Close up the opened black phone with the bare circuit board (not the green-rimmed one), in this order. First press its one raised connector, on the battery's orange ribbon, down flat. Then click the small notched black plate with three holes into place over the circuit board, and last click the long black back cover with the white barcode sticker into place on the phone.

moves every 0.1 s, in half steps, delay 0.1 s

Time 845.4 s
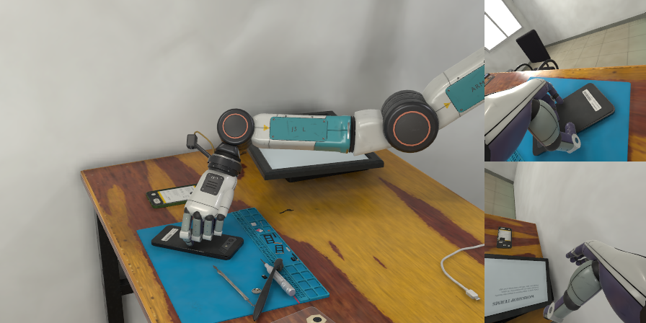C523 R545572663500600500408500540093t515490622i521603619m504605623r487605619l472601598e620540716 L474667561486599508537498593025t518482607i516421607m507463586r491469578l482468570e574618574

L539422509t497510510i499492510
L544432512t498509512i500492511
L542444511t500508509
L535456507t502506504i501497503
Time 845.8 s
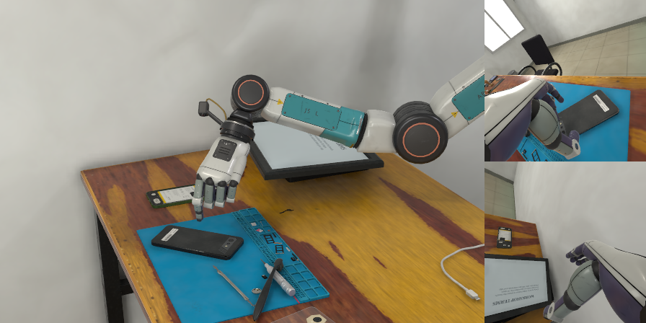C523 R545571663500600500408500540093t515490622i521603619m504605623r487605619l472601598e620540716 L482650564486599508537498593043t515494619i515410620m507463586r491469578l482468570e579624575

L520476505t502505502i500497501
L508492502i500497500
hold
Lt498500500
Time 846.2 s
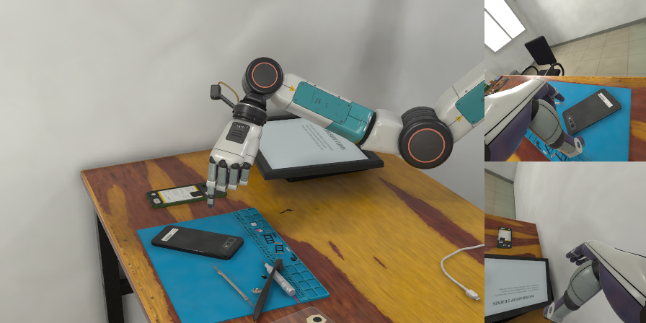C523 R545571663500600500408500540093t515490622i521603619m504605623r487605619l472601598e620540716 L486646564486599508537498593051t517500622i515406621m507463586r491469578l482468570e580625575

hold
hold
hold
hold
